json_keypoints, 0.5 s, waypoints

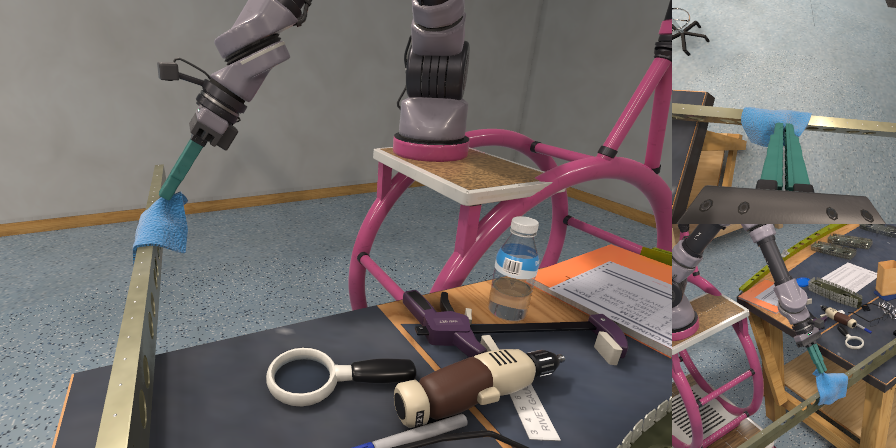R 819 100 1033, 58 -2 -81, -3 -100 0, 2. Camera 801 745 1231, -34 -85 -39, -93 37 1
{"arm": {"points": [749.3, 102.6, 1130.1, 819.6, 111.7, 1032.6, 818.8, 89.2, 1032.5]}}

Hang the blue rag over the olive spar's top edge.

{"arm": {"points": [740.8, 103.5, 1072.2, 811.5, 110.8, 975.0, 810.8, 90.9, 975.1]}}
